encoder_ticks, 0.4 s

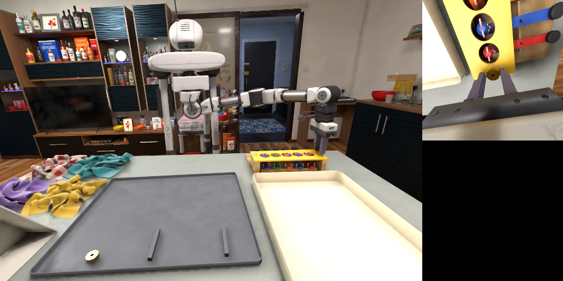R joints -75 98 89 61 83 95 117, 706 455 99, 0 0 -100, -97 23 0, 33. Torso joints 555. Base. Camera 1324 -145 411, -92 21 -33, 23 97 -4
1197,3167,3062,2738,2996,3127,3380,33,555,0,0,2048

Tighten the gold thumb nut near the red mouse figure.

1198,3170,3070,2734,2988,3125,2765,33,555,0,0,2048
